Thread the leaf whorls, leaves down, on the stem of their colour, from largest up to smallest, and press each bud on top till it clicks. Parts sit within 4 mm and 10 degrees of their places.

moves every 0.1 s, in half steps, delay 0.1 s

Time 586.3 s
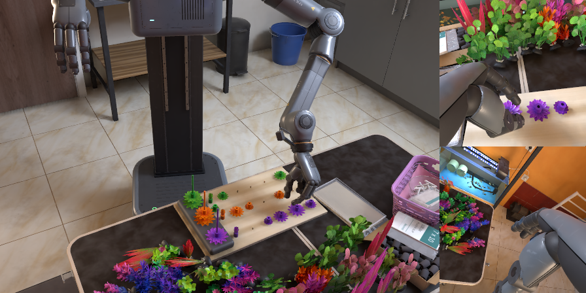C537 R429604469500600499516499401096t517487622i529606623m506607625r482607621e352572544 L562718479459588478432486572005t517469624i525438625m506457574r487460566e589627581

L517506502
hold
L498500501
hold
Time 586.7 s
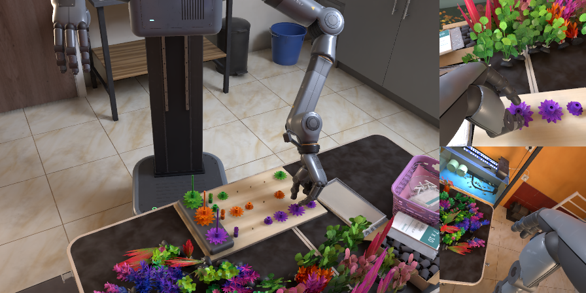C537 R429604469500600499516499401096t517487622i529606623m506607625r482607621e352572544 L566720480459588478432486572005t517469624i525438625m506457574r487460566e589627582

hold
L502512495
L506524490
L505526493
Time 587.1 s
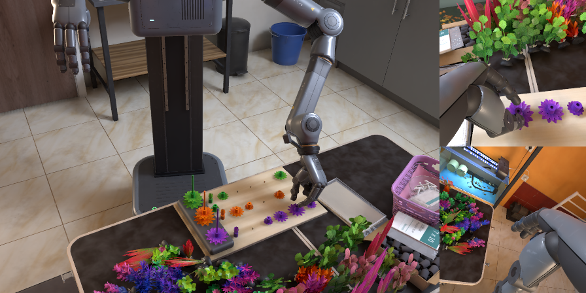C537 R429604469500600499516499401096t517487622i529606623m506607625r482607621e352572544 L566721479459588478432486572005t517469624i525438625m506457574r487460566e589628582

L503520496t500496500i500502501
L500512500t500494500i499504501
Lt500494500i499505500
L498504501t500499499i499507499
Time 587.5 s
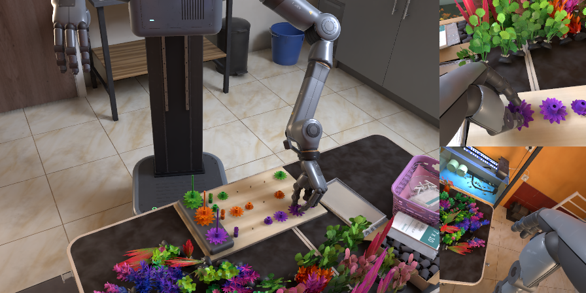C537 R429604469500600499516499401096t517487622i529606623m506607625r482607621e352572544 L567725478459588477432486572002t517467624i525440626m506457574r487460566e587631581

L500504500t501496498i500505498
Lt501491497i499508497m500500498r500500499
Lt501488497i499508497m500500497r500500497
L499500503t501489497m500500497
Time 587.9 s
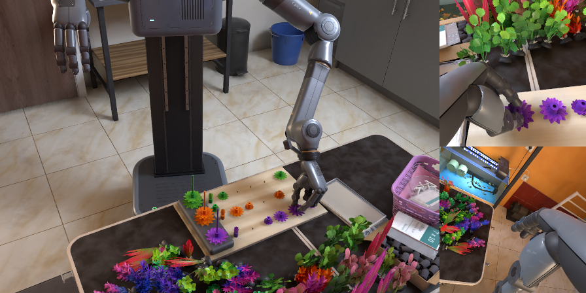C537 R429604469500600499516499401096t517487622i529606623m506607625r482607621e352572544 L567725478459588477432486572000t516467624i524443625m506456573r487460566e587631581

L501488502m500500497r500500497
L500474500t502490498m500500497r500500497
L493454495t503492498i499508497m500500497
L481442490t504495499i500505498m500500497r500500497e518460492
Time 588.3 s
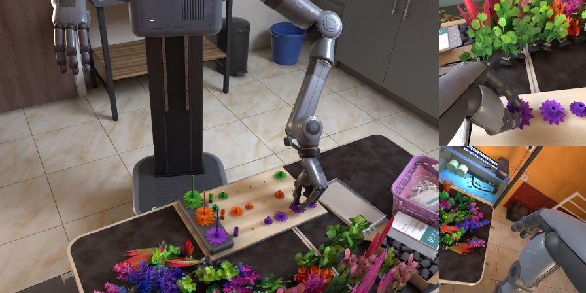C537 R429604469500600499516499401096t517487622i529606623m506607625r482607621e352572544 L566721479459588478431486572000t515464623i524442625m506456569r487460562e588629581

L456438478t504496499r500499498e512466480
L432442467r500499499e501484470
L418446459m500500501r500499501e492498461
L413450459e487506455
